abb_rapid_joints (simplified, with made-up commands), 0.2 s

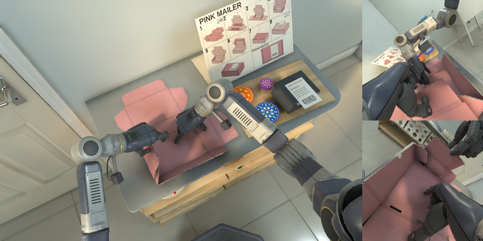R joints 22 45 -42 66 64 -86 -68, 530 -86 13, 1 1 -100, 5 100 1, 72, tips 15 -14 121, 15 103 125, 6 44 75, -10 40 66, -22 39 60. L joints 27 47 -45 74 86 -85 -65, 509 43 112, 1 -34 -94, 0 94 -34, 27, tips 16 -18 106, 16 -77 108, 6 -44 74, -10 -40 67, -22 -39 60. Torso joints 551. Base. Camera 166 83 915, 43 -17 -89, -46 -89 -6
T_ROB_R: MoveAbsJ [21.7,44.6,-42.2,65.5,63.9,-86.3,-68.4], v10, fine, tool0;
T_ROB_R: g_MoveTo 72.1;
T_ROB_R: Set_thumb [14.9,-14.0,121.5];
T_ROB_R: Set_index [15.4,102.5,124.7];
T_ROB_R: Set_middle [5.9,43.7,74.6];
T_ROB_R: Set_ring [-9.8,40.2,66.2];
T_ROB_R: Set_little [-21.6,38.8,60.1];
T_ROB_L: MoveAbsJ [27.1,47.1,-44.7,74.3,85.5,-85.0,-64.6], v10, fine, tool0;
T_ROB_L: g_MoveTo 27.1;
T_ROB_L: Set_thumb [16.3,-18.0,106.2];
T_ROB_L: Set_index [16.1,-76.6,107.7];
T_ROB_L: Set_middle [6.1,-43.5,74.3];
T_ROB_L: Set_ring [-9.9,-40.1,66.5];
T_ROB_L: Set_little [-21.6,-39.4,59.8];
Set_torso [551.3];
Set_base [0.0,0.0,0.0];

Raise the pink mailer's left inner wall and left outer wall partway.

T_ROB_R: MoveAbsJ [21.4,43.9,-42.6,64.0,63.3,-85.4,-69.5], v40, fine, tool0;
T_ROB_R: g_MoveTo 57.5;
T_ROB_R: Set_thumb [13.0,-7.8,122.7];
T_ROB_R: Set_index [16.3,91.0,126.6];
T_ROB_R: Set_middle [6.3,43.8,74.6];
T_ROB_R: Set_ring [-9.8,40.3,66.3];
T_ROB_R: Set_little [-21.4,38.8,60.1];
T_ROB_L: MoveAbsJ [30.7,50.6,-44.2,77.6,84.4,-90.4,-62.5], v300, fine, tool0;
T_ROB_L: g_MoveTo 25.8;
T_ROB_L: Set_thumb [16.2,-19.4,105.5];
T_ROB_L: Set_index [16.0,-76.0,107.2];
T_ROB_L: Set_middle [6.1,-43.5,74.7];
T_ROB_L: Set_ring [-9.9,-40.1,65.5];
T_ROB_L: Set_little [-21.2,-39.4,59.1];
Set_torso [550.4];
Set_base [0.1,-0.1,0.0];
